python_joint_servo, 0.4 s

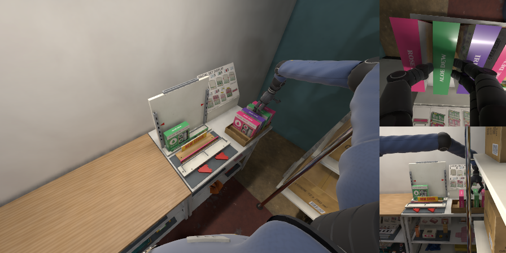R joints 93 55 -121 57 -59 19 -19, 874 -737 1034, 13 7 -99, -45 89 0, 38, tips 0 -31 176, 15 30 178, -15 29 178. Torso joints 933. Base. Camera 138 -28 1749, 68 -14 -72, -20 -98 -1
arm.servo_j([1.632, 0.956, -2.104, 0.995, -1.027, 0.333, -0.337])
arm.gripper.move(0.038)
arm.move_thumb(0.000, -0.031, 0.176)
arm.move_index(0.015, 0.030, 0.178)
arm.move_middle(-0.015, 0.029, 0.178)
torso.move(0.933)
base.move(0.000, 0.000, 0.000)

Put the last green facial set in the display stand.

arm.servo_j([1.692, 0.974, -2.097, 1.025, -1.086, 0.321, -0.346])
arm.gripper.move(0.023)
arm.move_thumb(0.000, -0.007, 0.167)
arm.move_index(0.015, 0.011, 0.172)
arm.move_middle(-0.015, 0.010, 0.172)
